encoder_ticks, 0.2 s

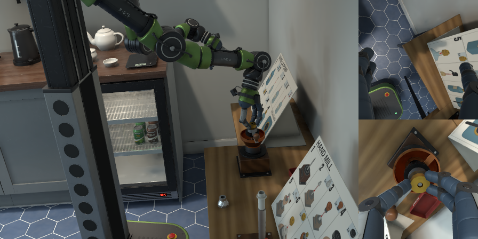R joints -29 37 38 -16 -105 -29, 561 21 192, 6 10 -99, 54 84 11, 19, tips 0 -18 145, 12 18 146, -12 18 146. L joints 64 -1 91 59 -73 79, 393 570 228, 38 18 -91, 88 -37 30, 126, tips 0 75 145, 12 -74 147, -12 -74 147. Torso joints 843. Base. Camera 670 -1432 974, -23 86 -45, 97 20 -10
1720,2466,2483,1871,858,1723,19,0,-18,145,12,18,146,-12,18,146,2775,2033,3083,2714,1220,2950,126,0,75,145,12,-74,147,-12,-74,147,843,0,0,2048

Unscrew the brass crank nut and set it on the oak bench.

1697,2402,2598,1705,969,1338,4,0,15,126,12,-8,134,-12,-8,134,2775,2033,3082,2714,1220,2949,126,0,75,145,12,-74,147,-12,-74,147,844,0,0,2048
